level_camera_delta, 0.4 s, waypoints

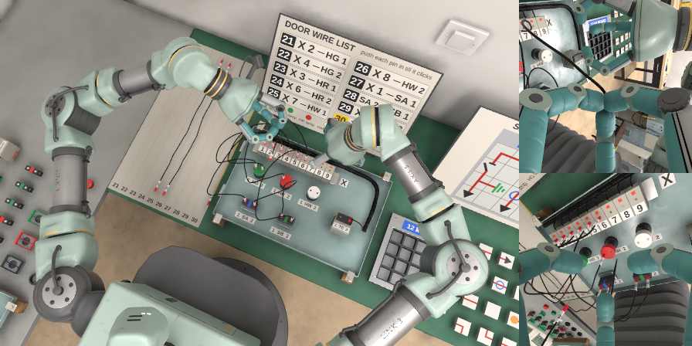R 158 970 321, -24 96 10, 9 13 -99, 44, tips 0 -30 133, 26 15 133, -26 15 133. L 41 853 340, 77 54 -35, 62 -76 19, 0, tips 0 5 133, 6 -5 134, -10 -6 130. Base. Camera 1196, 0 96 27, 100 0 0

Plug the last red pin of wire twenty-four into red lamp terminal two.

R551460396512500527499t500500500i500500500m500500500 L606493440500499499499t500495496i494505495m501500500 B500500500
